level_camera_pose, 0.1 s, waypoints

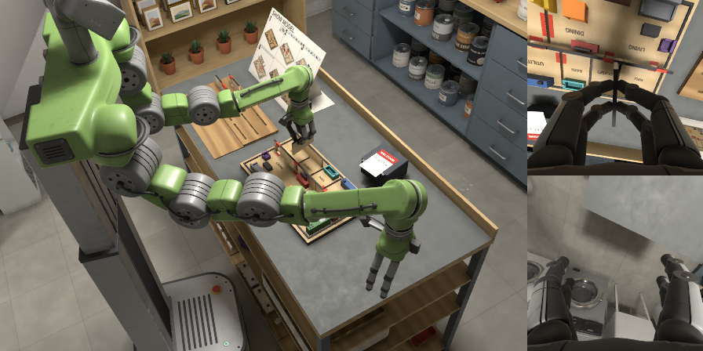R 204 1055 660, 0 100 0, 61 0 79, 126, tips 18 -74 147, 18 74 147, -18 74 147, -18 -74 147. L 14 1204 1292, -1 100 0, -66 0 75, 0, tips 19 8 146, 18 -8 146, -18 -9 146, -18 8 146. Base. Camera 1353, -7 73 68, 100 10 0
R551764415500600500561500579126t500500500i500500500m500500500r500500500 L503801573499600500434500575000t500500500i500500500m500500500r500500500 B500500500

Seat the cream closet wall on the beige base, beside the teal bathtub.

R551764415500600500560500580126 L512804562500600500440500580000t500488494i500518491m500517492r500482491
